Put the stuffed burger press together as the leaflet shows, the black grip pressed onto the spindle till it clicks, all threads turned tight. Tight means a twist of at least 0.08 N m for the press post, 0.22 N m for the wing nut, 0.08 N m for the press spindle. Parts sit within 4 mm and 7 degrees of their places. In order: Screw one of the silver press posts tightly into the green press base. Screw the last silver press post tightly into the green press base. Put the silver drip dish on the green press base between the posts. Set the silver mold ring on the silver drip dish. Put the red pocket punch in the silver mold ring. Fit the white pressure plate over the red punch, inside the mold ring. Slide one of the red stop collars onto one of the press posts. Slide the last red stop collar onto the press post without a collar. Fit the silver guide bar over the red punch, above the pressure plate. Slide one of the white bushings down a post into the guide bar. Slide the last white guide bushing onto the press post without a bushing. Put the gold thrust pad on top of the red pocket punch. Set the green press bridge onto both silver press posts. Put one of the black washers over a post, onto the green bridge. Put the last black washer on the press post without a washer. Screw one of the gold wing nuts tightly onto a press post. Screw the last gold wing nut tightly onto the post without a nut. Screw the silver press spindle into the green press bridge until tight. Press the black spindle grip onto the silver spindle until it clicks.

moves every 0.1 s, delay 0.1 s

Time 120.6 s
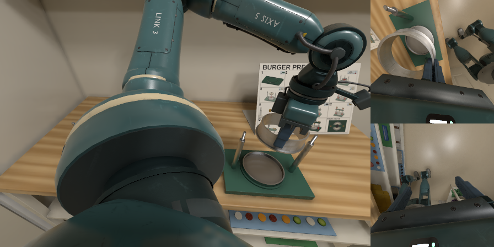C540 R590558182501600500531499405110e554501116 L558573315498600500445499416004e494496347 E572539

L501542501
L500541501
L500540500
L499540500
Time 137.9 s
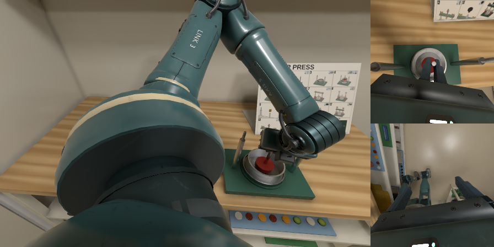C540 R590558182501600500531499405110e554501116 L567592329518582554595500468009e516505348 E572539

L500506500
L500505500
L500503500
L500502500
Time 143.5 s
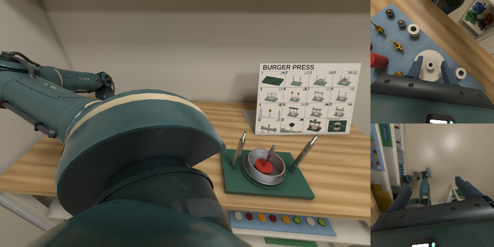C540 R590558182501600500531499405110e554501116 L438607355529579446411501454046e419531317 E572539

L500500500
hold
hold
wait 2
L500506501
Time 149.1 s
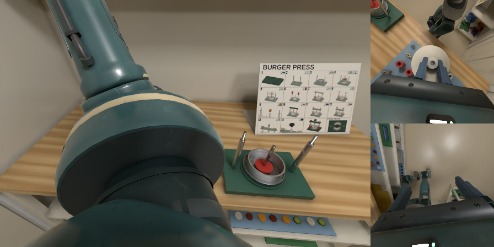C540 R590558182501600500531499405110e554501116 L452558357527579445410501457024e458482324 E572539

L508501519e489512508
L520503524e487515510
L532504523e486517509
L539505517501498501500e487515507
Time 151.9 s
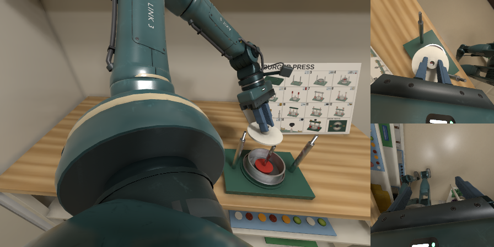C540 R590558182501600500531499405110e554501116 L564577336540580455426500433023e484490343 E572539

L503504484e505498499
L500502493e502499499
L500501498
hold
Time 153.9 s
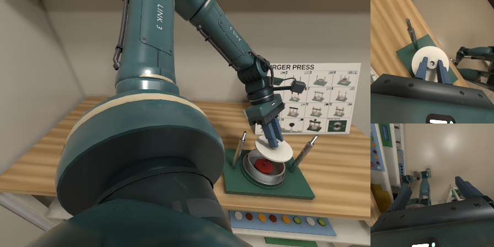C540 R590558182501600500531499405110e554501116 L567583327540580456426500433023e489490343 E572539

L500519500
L500518500
L500518500
L499518500
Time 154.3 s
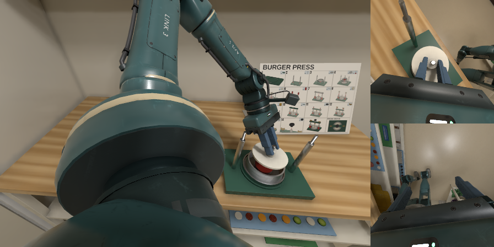C540 R590558182501600500531499405110e554501116 L567592327540580455426500433023e491495347 E572539

L500517501
L500512500
L500506500
L499503500
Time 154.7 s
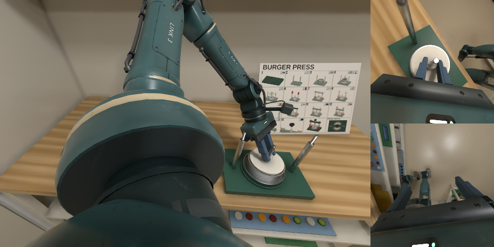C540 R590558182501600500531499405110e554501116 L567598327540580455426500433023e493500350 E572539

L500502500
L500502500
L500502500
hold
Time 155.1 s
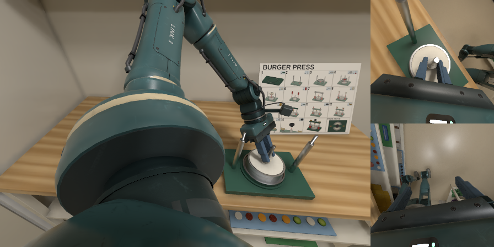C540 R590558182501600500531499405110e554501116 L567599327540580455426500433023e493501351 E572539

hold
hold
L500503500
L500506500e504503501
L500508500e504504502
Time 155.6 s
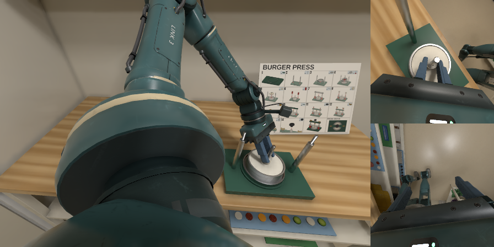C540 R590558182501600500531499405110e554501116 L567600327540580455426500433023e494502351 E572539

L500507500e502505503
L500505500e501504502
L499504500e501502501
Le500502501
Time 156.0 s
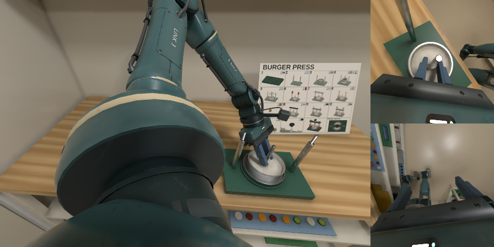C540 R590558182501600500531499405110e554501116 L567603327540580455426500433023e495503352 E572539

hold
L500500500
hold
L500500500500500500515
hold
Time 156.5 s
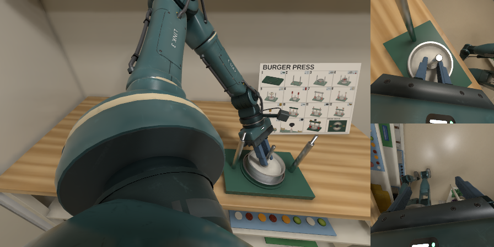C540 R590558182501600500531499405110e554501116 L567603327540580455426500433023e495504352 E572539

hold
hold
hold
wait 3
L500491500
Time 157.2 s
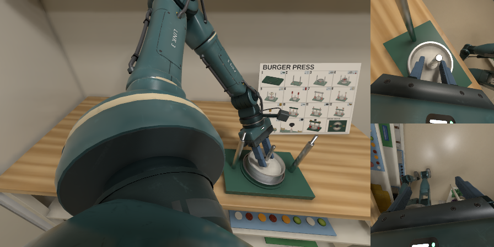C540 R590558182501600500531499405110e554501116 L567603327540580455426500433038e495504352 E572539

L500480500
L500470499e492478487
L500463499e490474483
L500459500e488475482
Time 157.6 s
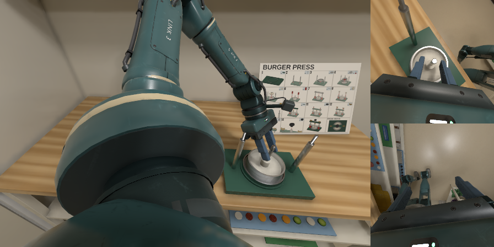C540 R590558182501600500531499405110e554501116 L567593327540580456426500433038e492498349 E572539

L498458501500500500518
L491458505500499500500e471484485
L481460510500497500500e458493489
L468470516500495501500e453498488
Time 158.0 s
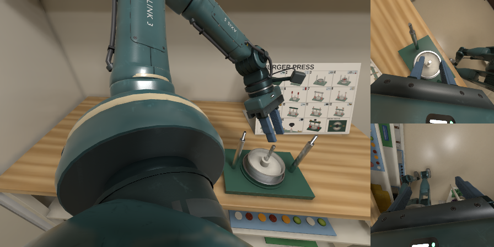C540 R590558182501600500531499405110e554501116 L564574329541580456427500432038e483489341 E572539

L460484520500494501500e452503488
L456495522500493501500
L455502522500493501500e459507486
L455507523501494501500e462510486
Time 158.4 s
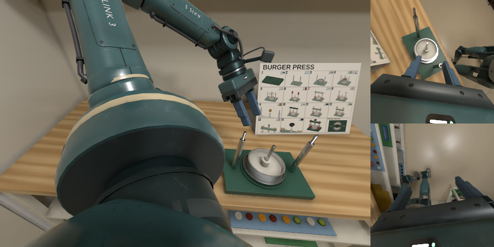C540 R590558182501600500531499405110e554501116 L546568338545580461435500424056e462489335 E572539

L453509523501494501500e468507484
L453509523500493501500e475502482
L454509523500493501500
L454509524501493502500
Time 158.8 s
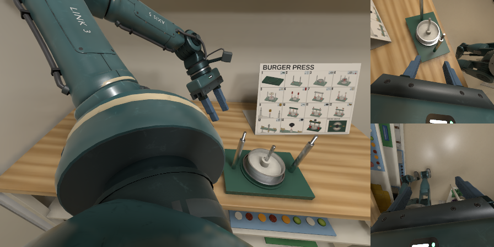C540 R590558182501600500531499405110e554501116 L526571348549580466443500418056e447492328 E572539

L454508524501494502500
L453508523501494501500
L453509523501493501500
L453509524501493502500
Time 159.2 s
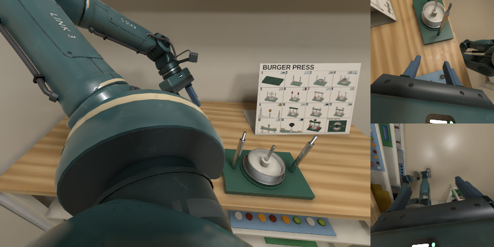C540 R590558182501600500531499405110e554501116 L505575358552581472452500412056e439494321 E572539

L454509524501493502500
L455511523500493501500
L455513523500494501500e495508502
L458519521501494501500e499507507
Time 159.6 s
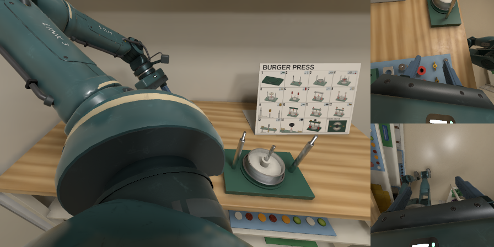C540 R590558182501600500531499405110e554501116 L485579368554581478462500408056e434498318 E572539

L461526519501494501500
L469534516500496501500
L478538511500497501500
L489531506
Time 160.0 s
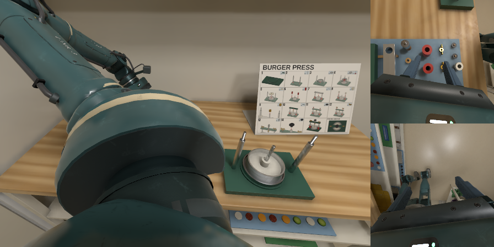C540 R590558182501600500531499405110e554501116 L470592375555582482468500405056e432504323 E572539

L496520502
L499509500
hold
hold
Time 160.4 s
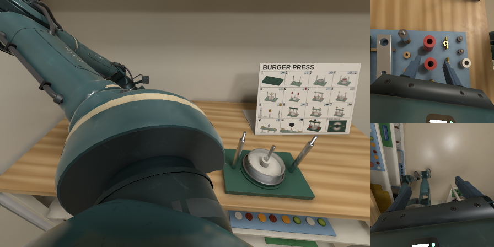C540 R590558182501600500531499405110e554501116 L467599376554582483469500405056e431510326 E572539

hold
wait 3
L501506501
L502512501
L501518500
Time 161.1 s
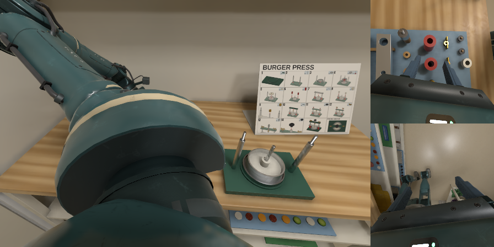C540 R590558182501600500531499405110e554501116 L468601377554582483470500405056e431510326 E572539

L500521500
L500515501
L500509500
hold
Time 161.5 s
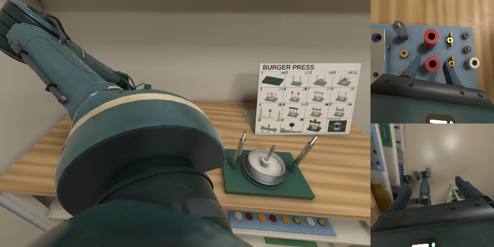C540 R590558182501600500531499405110e554501116 L468608377554582483469500405056e431515329 E572539

L500501500
L500500500500499500460
L500500500500499500460
L500500500500500500460
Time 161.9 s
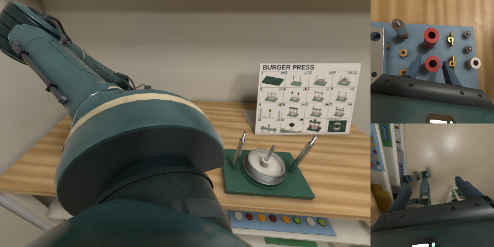C540 R590558182501600500531499405110e554501116 L468609377554582483470500405049e431515329 E572539

L500500500500500500460
L500500500500500500465
hold
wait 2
L500496500
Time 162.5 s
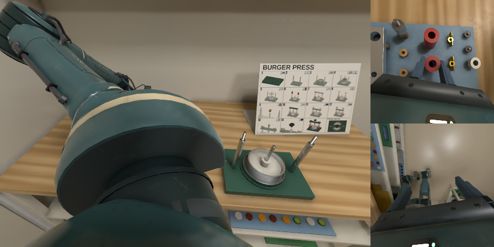C540 R590558182501600500531499405110e554501116 L468609377554582483470500405034e431515329 E572539

L500491500
L500485500
L500482500
L500485500
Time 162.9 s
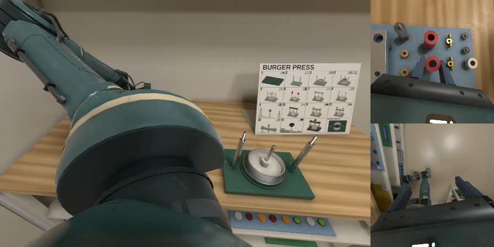C540 R590558182501600500531499405110e554501116 L468605376554582483470500405034e431513328 E572539

L500489500
L500494500
hold
hold
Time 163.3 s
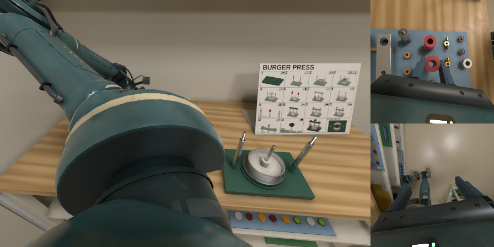C540 R590558182501600500531499405110e554501116 L468600377554582483470500405034e431510326 E572539

hold
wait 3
L504489499
L509477496500501500500
L520469491500503500500
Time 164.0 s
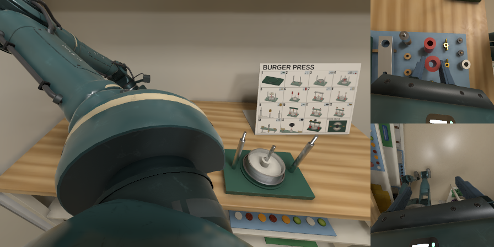C540 R590558182501600500531499405110e554501116 L469597376554582483470500405034e431509325 E572539

L533469486500504500500
L541473483500505500500e512477493
L544477482500506499500
L545481481500506499500
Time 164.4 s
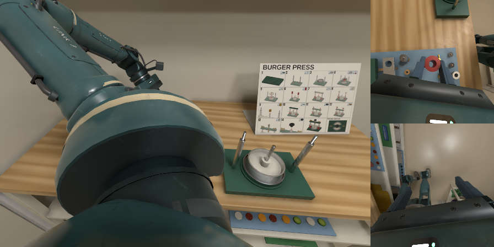C540 R590558182501600500531499405110e554501116 L484584370552583480464500407034e435499321 E572539

L546484480500505500500
L546486481500505500500
L546486481500506499500
L547485480499506499500
